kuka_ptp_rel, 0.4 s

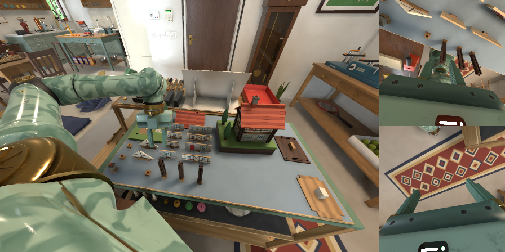R joints 50 133 -51 131 -91 84 -128, 229 -489 244, 1 -1 -100, 95 33 0, 110. L joints 103 86 -95 129 146 -113 -59, 300 333 183, -25 -21 -95, 65 -76 0, 36. Torso joints 317. Base. Head 39 42. Camera 138 53 540, 58 47 -67, 63 -77 0

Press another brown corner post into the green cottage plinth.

R: PTP_REL {A1 -0.21, A2 -0.36, A3 -0.23, A4 0.09, A5 -0.34, A6 -0.31, A7 0.47}
L: PTP_REL {A1 0.94, A2 -2.48, A3 -3.95, A4 6.08, A5 -3.82, A6 3.77, A7 -2.72}
L: GRIP(37.8)
SET_torso({t1 2.5})
